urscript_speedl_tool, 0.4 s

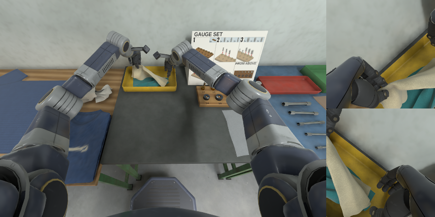R 27 487 613, -11 99 4, -14 -5 99, 40, tips 15 19 124, 21 74 126, 4 75 125, -13 74 122, -28 77 109. L -144 447 625, 0 100 10, -14 10 -99, 0, tips 16 -36 125, 22 -50 126, 3 -51 125, -13 -47 122, -28 -49 109. Base. Head 0 54. Camera 582, 0 82 58, 100 0 0

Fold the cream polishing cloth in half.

speedl(in_tool([-0.011, -0.020, -0.039, 0.00, 0.00, 0.00]), a=5) # right
rq_move(149) # right
set_thumb([0.000, 0.000, 0.000]) # right
set_index([0.000, 0.000, 0.000]) # right
set_middle([0.000, 0.000, 0.000]) # right
set_ring([0.000, 0.000, 0.000]) # right
set_little([0.000, 0.000, 0.000]) # right
speedl(in_tool([0.027, -0.009, -0.112, 0.06, 0.00, 0.01]), a=5) # left
rq_move(255) # left
set_thumb([0.000, 0.000, 0.000]) # left
set_index([0.000, 0.000, 0.000]) # left
set_middle([0.000, 0.000, 0.000]) # left
set_ring([0.000, 0.000, 0.000]) # left
set_little([0.000, 0.000, 0.000]) # left
set_base([0.000, 0.000, 0.000])
set_head([0.00, 0.00])
